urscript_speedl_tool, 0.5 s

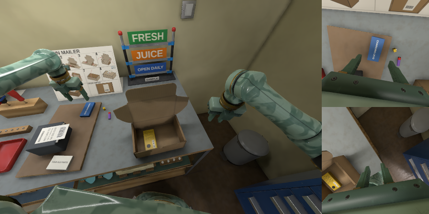R 235 404 271, 2 99 13, 99 0 -14, 30. L -442 431 421, 1 100 -1, 100 -1 4, 77. Base. Head 8 50. Camera 1335, 0 77 64, 100 0 0

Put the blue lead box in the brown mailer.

speedl(in_tool([0.000, 0.000, 0.000, 0.00, 0.00, 0.00]), a=5) # right
rq_move(185) # right
speedl(in_tool([0.002, -0.003, 0.061, 0.00, 0.00, 0.00]), a=5) # left
rq_move(76) # left
set_base([0.000, 0.000, 0.000])
set_head([0.00, 0.00])
